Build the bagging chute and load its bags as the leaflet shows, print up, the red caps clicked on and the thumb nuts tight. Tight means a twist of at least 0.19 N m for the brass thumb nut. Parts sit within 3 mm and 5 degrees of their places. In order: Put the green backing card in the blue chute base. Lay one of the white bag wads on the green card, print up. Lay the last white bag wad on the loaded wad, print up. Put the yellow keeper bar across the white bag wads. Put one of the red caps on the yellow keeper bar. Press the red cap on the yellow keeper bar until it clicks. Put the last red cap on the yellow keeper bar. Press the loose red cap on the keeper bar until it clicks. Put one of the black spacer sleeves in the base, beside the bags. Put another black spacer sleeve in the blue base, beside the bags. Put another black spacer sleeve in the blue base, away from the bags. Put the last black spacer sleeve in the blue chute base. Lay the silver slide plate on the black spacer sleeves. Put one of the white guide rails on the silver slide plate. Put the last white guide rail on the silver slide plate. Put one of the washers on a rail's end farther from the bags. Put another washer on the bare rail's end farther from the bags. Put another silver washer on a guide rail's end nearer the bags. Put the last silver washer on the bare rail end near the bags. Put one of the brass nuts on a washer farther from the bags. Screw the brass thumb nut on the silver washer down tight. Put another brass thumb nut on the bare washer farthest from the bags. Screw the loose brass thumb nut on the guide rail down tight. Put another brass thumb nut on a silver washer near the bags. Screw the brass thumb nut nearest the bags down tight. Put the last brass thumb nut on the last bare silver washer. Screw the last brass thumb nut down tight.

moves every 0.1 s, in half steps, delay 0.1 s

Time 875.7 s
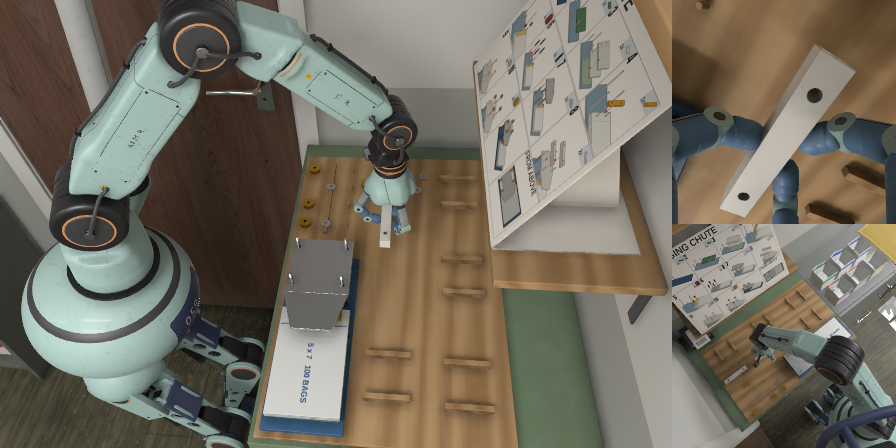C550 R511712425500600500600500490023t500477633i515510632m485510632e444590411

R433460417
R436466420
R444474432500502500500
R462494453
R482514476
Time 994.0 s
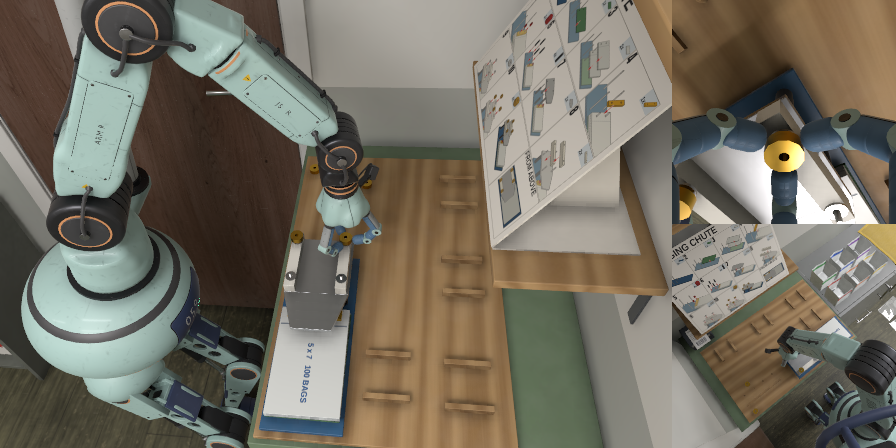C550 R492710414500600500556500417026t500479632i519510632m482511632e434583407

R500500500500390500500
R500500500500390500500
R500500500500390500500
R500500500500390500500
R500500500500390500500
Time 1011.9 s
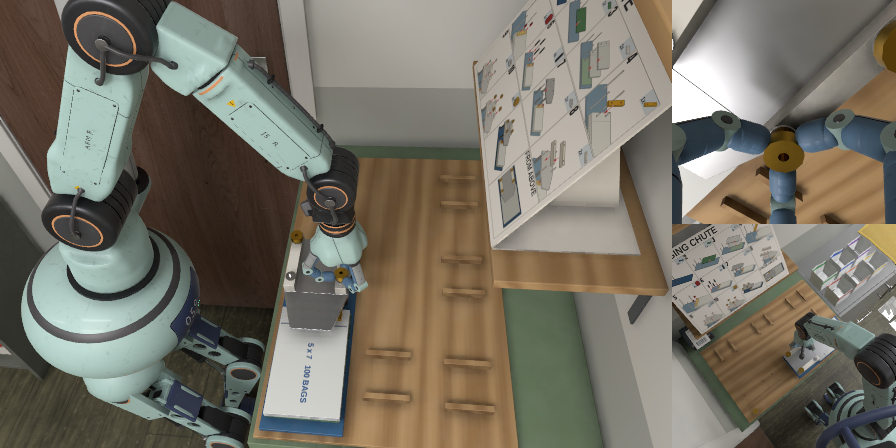C550 R490710393499600500600501491020t500482632i516508632m485508632e432583400

R500500500500616500500
R499502499500616500500
R500502500500616500500
R500500500500616500500
R500500500500618500500
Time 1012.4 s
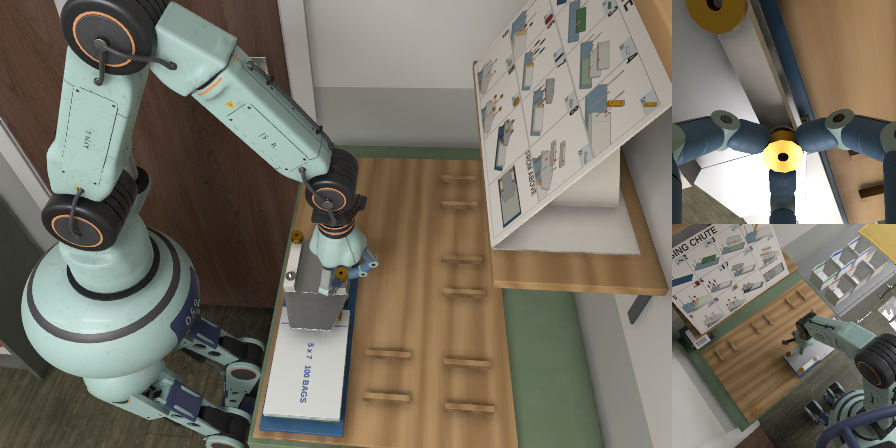C550 R490710393500600500536500407020t500481632i516508632m485508632e432582400

R500502500500616500500
R500502500500616500500
R500500500500616500500
R500500500500618500500
R500502500500618500500
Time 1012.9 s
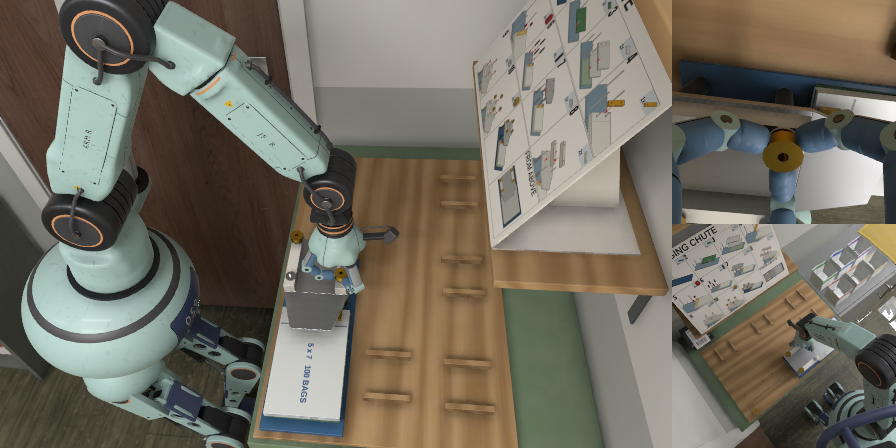C550 R489710393500600500434500425020t500481632i516508632m485508632e432582400

R500502500500610500500t500502499i497500498m502498498
R501500499500578500500t500501500i499500500m501499500
R501500499500538500500t500499500i501500500m499501500
R501498499500474500500t500497500i502501500m499501500
R501498499501418501500t500498500
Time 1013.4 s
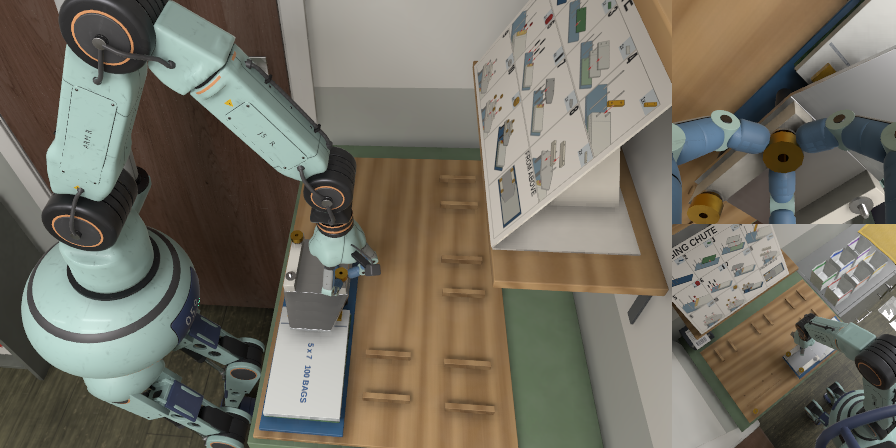C550 R489710393501600499402500482022t500480632i517508632m483508632e432582400

R501498499500394503500
R500498500499390501500
R499500501500388500500
R500500500501388499500
R500500500500388500500
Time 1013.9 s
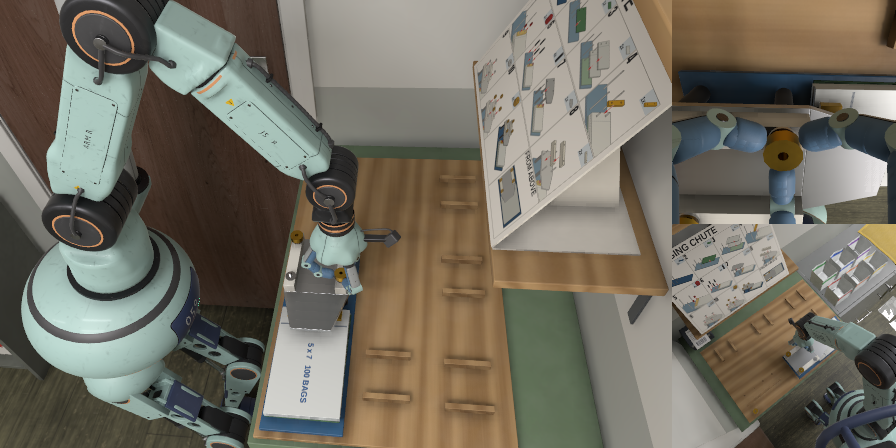C550 R490710393500600499462499407025t500479632i518509632m482509632e432582400

R500500500500390500500
R500500500500390500500i501501500m499501500
R499500499500390500500
R500500500500390500500
R500500500500388500500
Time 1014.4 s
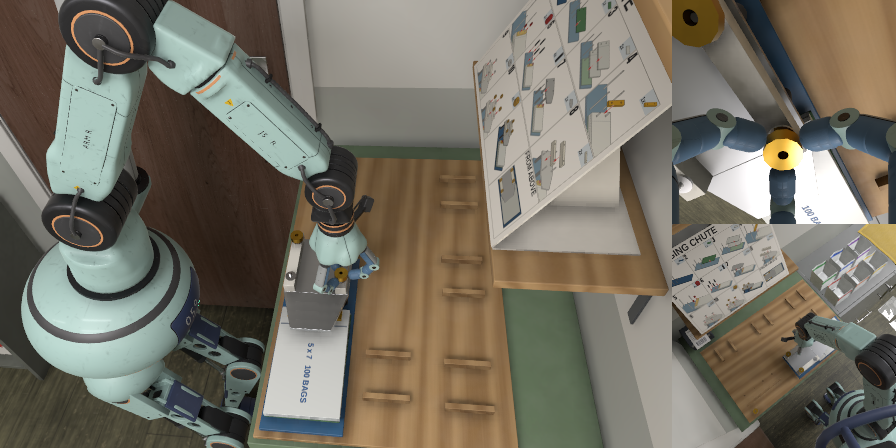C550 R489709393500600499561500420026t500479632i519510632m482509632e432582400

R500500500500388500500m500501501
R500500500500390500500t500500501i500501501
R500500500500390500500
R500500500500390500500
R500500500500390500500
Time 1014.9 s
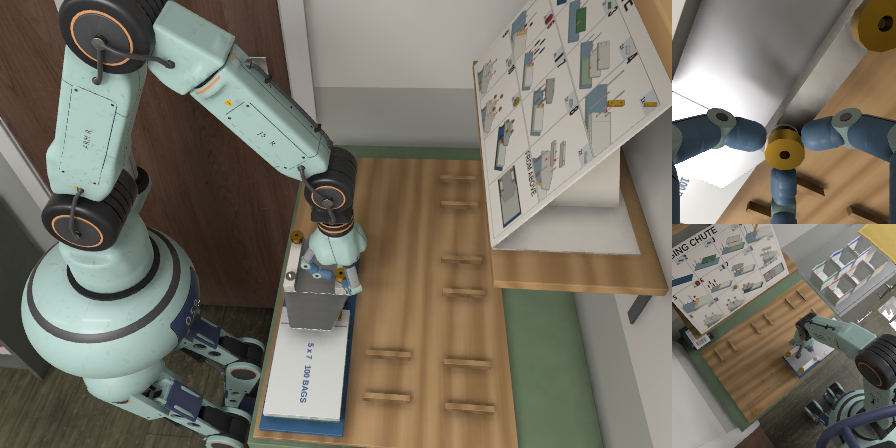C550 R490709393500600500599500513027t500479633i519511633m481511633e431582400

R500500500500388500500
R500500500500390500500
R500500500500390500500
R500500500499390499500
R500500500499390499500
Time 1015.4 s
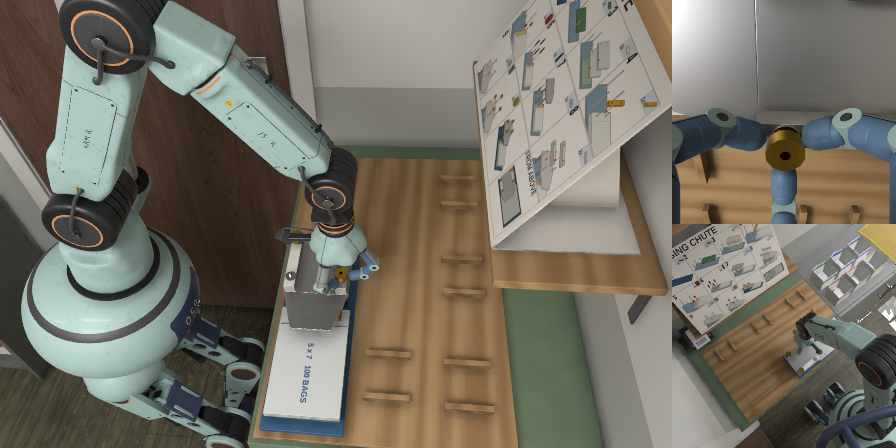C550 R490709393500600500538500593027t500479633i519511633m482511633e431582400

R500500500500390500500
R500500500500390500500
R500500500500388500500
R500500500499390499500
R500500500499390499500
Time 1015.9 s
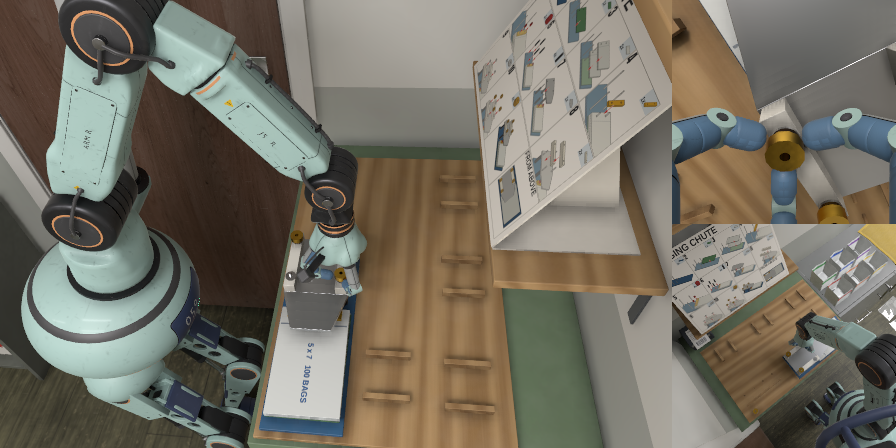C550 R490709393500600500439500579027t500479633i519511633m482511633e432582400

R500500500500398500500t500505500i495497500m505497500
R500500500500444500500
R500500500500492500500t500505500i495497500m502499500
R500500500500508500500t500500499i498499498m502499498
Rt500502498i496498497m505497497
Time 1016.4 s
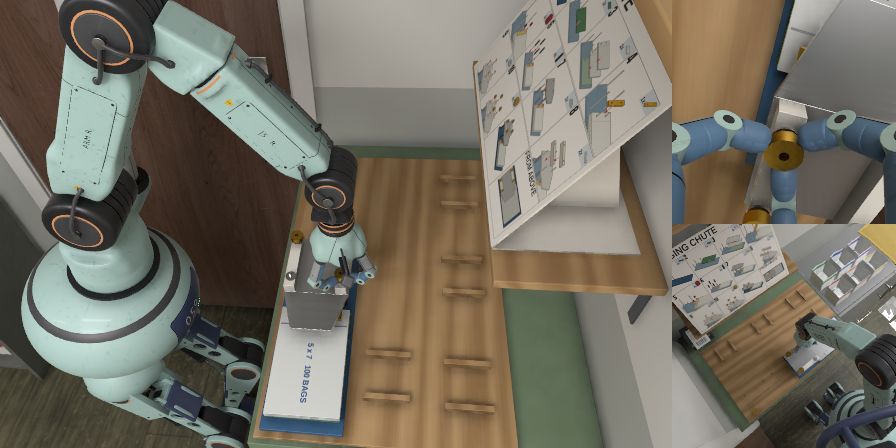C550 R490709393500600500407500536021t500482634i516509634m483510634e432582400

Ri495498496m506497496
Ri496498498m505497498
R500500500500508500500
R500500500500548500500
R500500500500592500500
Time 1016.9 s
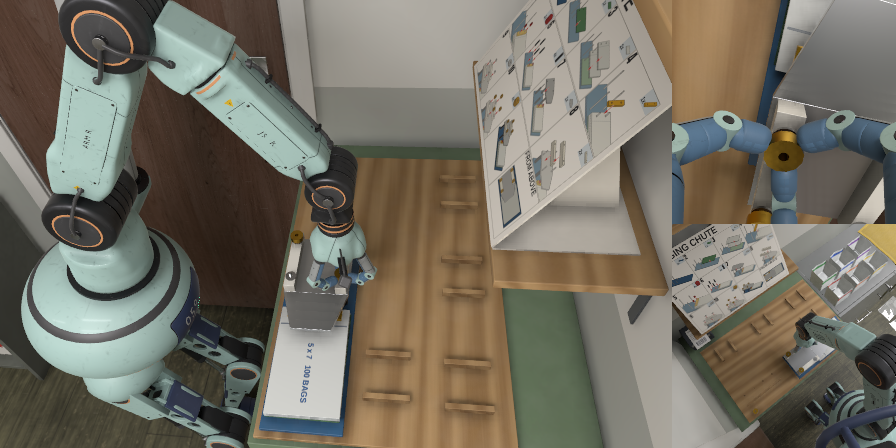C550 R490710393500600500410500543020t500482633i516509633m484509633e432582400

R500500500500612500500m504497497
R501500499500614500500i495498497
R501500499500616500500t500503498m505496497
R500500500500616500500
R500500500501616501500
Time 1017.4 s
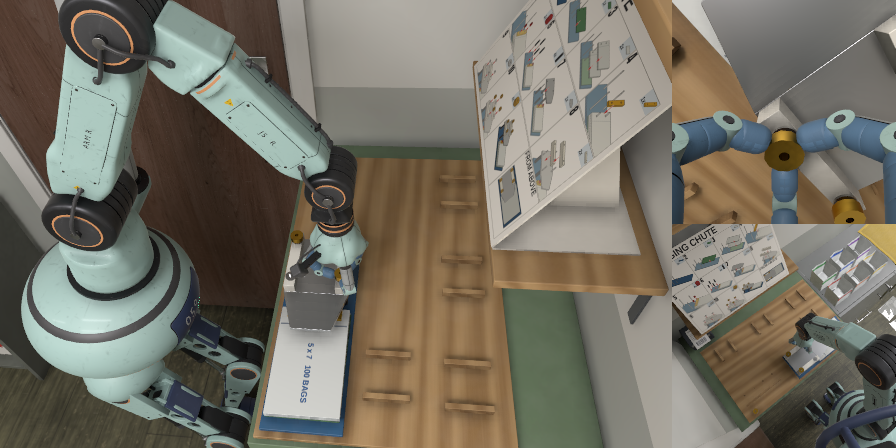C550 R490710393500600499493501600020t500482632i516509633m484510633e432582400

R501500499501618501500
R501500499500616500500m504496497
R500500500500614500500i494498497
R499500499500616500500
R499500499500616500500
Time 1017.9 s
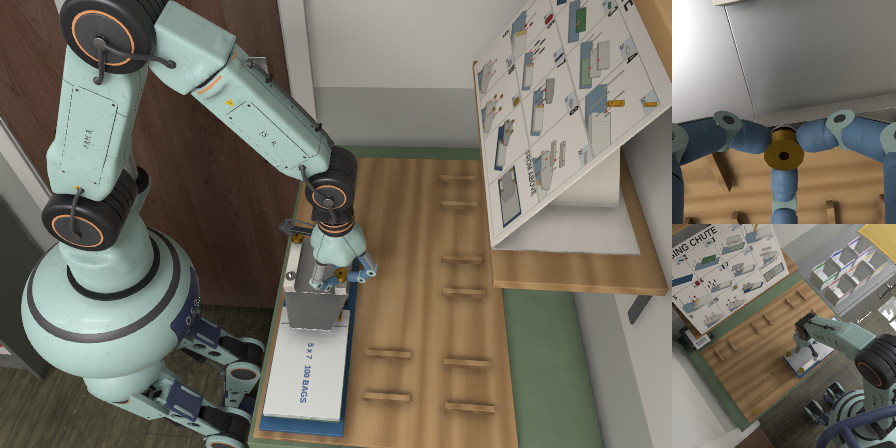C550 R490710393500600499586500552020t500482632i516509633m485509633e432582400

R500500500500614500500
R500500500500616500500
R499500499500616500500
R499500499500616500500
R500500500500616500500
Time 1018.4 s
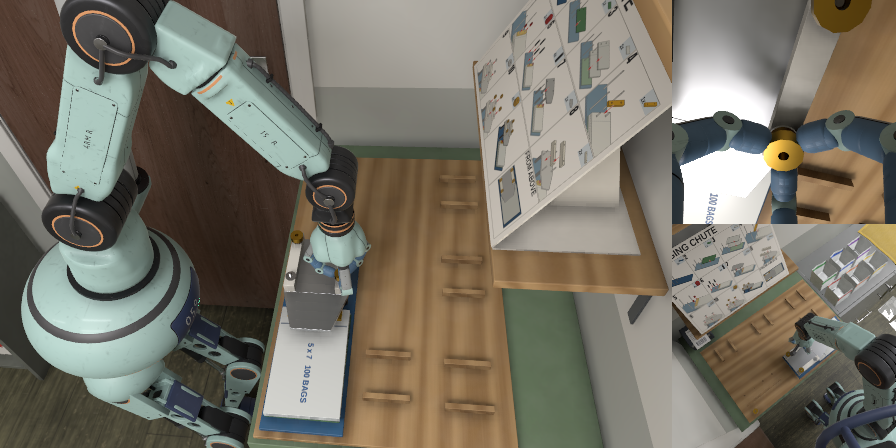C550 R490710393500600499585500448020t500482632i516509633m485509633e432582400

R500500500501616499500
R500500500501616499500
R500500500500614500500
R500500500500616500500
R500500500500616500500
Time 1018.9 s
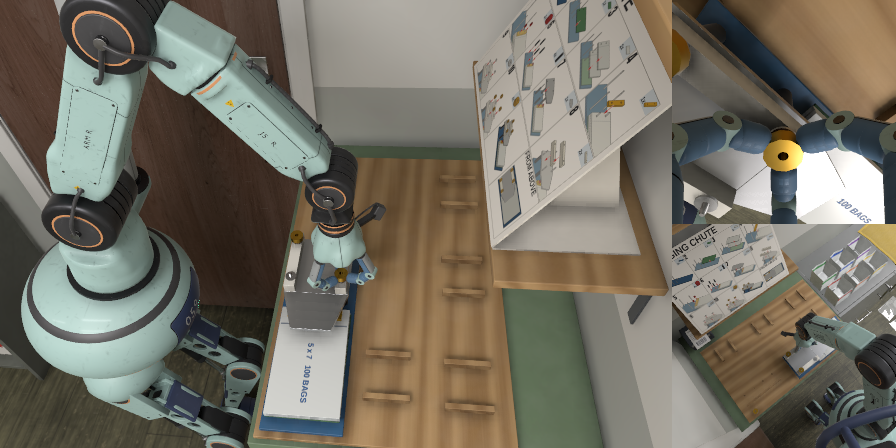C550 R490710393500600499493499400020t500482632i515509633m484509633e432582400

R500500500500616500500
R500500500500616500500
R500500500500616500500
R500500500500610500500t500502499i497498498m503497498
R500500500500578500500t500501499i499499499m501499499
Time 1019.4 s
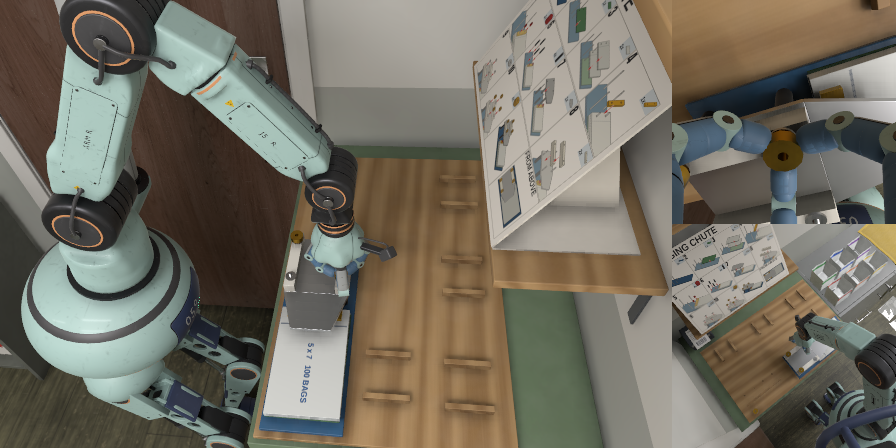C550 R490710393500600500408500460020t500482632i515509633m484509633e432582400

R500500500500538500500t500499500i501501500m499500500
R501500499500474500500t500497500i503502500m497502500
R501500499500418500500m498501500
R500500500500392500500
R499500501500388500500
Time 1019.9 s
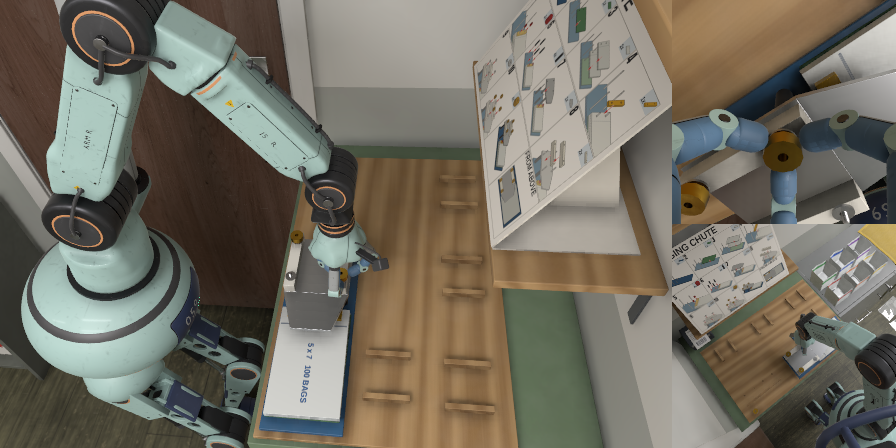C550 R490710393500600500415500448026t500479632i518510633m482510633e432582400

R500500500500388500500
R500500500500390500500
R500500500500390500500
R500500500500388500500
R500500500500390500500
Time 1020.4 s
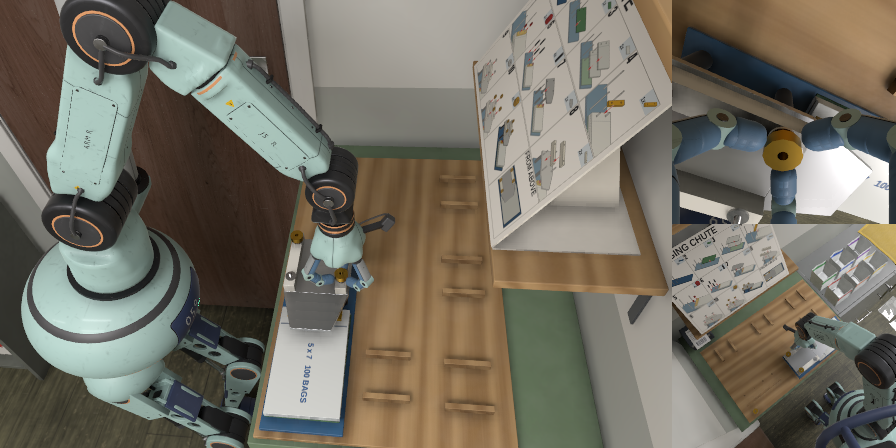C550 R490710393500600500503500400026t500479632i518511633m482510633e432582400

R500500500500390500500
R500500500500390500500
R500500500500388500500
R500500500500388500500
R500500500500390500500
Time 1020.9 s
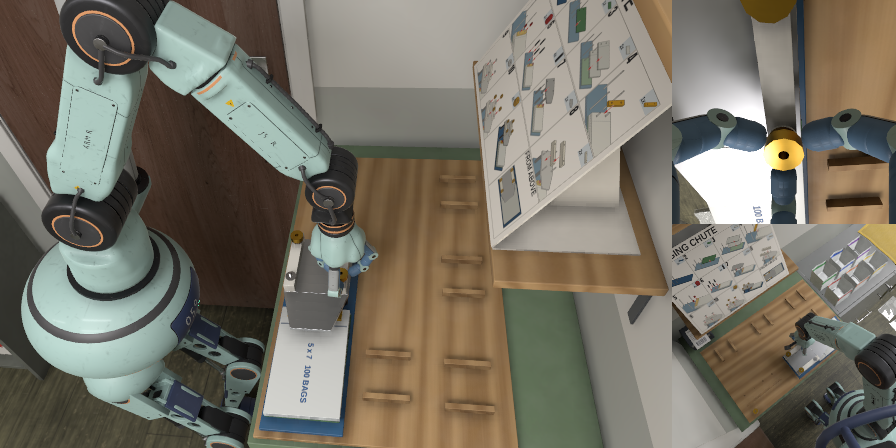C550 R490710393500600499588500453026t500479632i518511633m482510633e432582400

R500500500500390500500
R500500500500390500500
R500500500500388500500
R500500500500390500500
R500502500500390500500
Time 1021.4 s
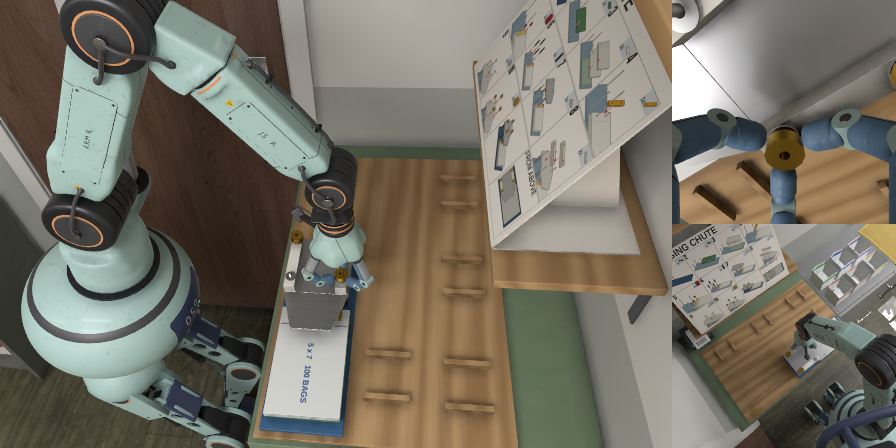C550 R490710393500600500585500552026t500479632i518511633m482510633e432582400

R500502500500388500500
R500500500500388500500
R500498500500390500500
R500500500499390499500
R500500500499390499500
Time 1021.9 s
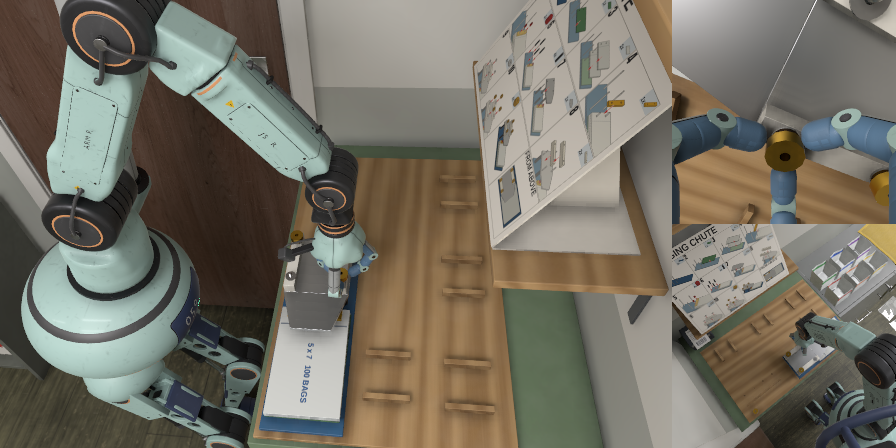C550 R490710393500600500497500600026t500479632i518511633m482510633e432582400

R500500500500390500500
R500500500500390500500
R500500500500390500500
R500500500500396500500t500506500i495497500m505497500
R500500500500444500500
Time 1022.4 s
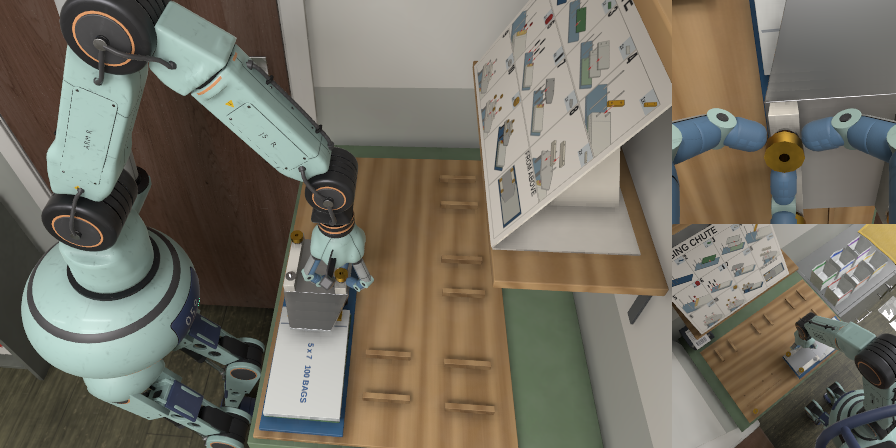C550 R490710393500600500412500548026t500479632i518511633m482510633e432582400

R500500500500492500500m505497500
Rt500500499i498499498m503499498
Rt500502497i496498496m505497495
Ri495498496
hold
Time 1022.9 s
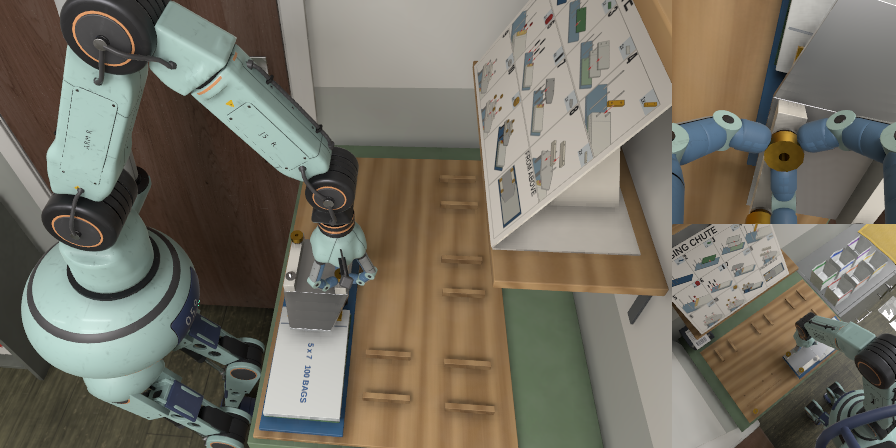C550 R490710393500600500407500537020t500482632i516509632m484509633e432582400

R500498500500508500500i496498498
R500498500499550499500m505498498
R500498500499592499500
R500498500500610500500
R500500500500616500500
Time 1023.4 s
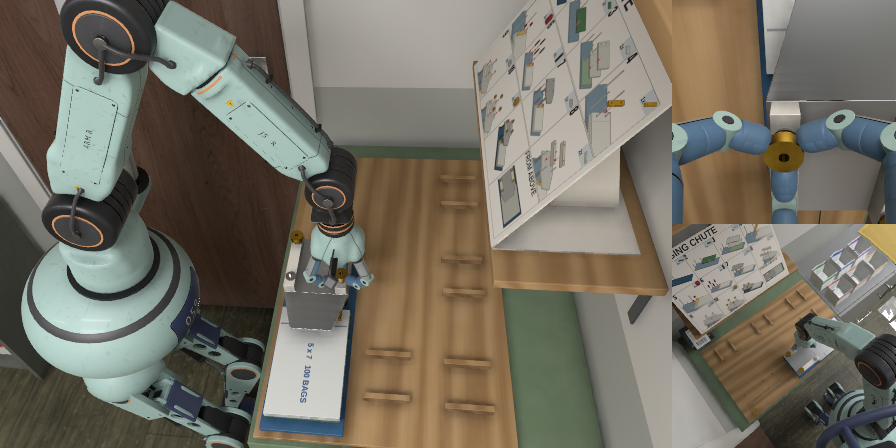C550 R490710393500600499434501575020t500482632i516508633m485510633e432582400

R500500500500616500500i495499497m504496497
R500500500500616500500t500502499
R500500500500618500500
R500498500500618500500
R501498499501614499500
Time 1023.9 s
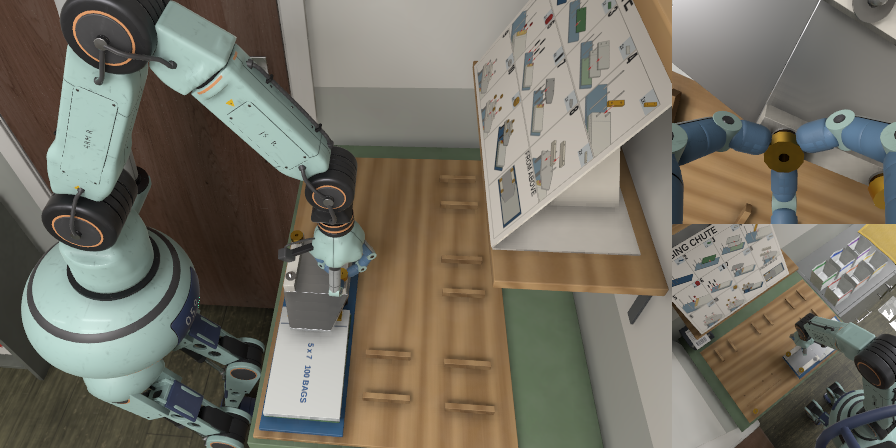C550 R489710393500600499537501593020t500482632i516508632m484509633e432582400

R501500499501614499500
R500500500500616500500
R500500500500618500500
R501500499500618500500
R500498497501614499500
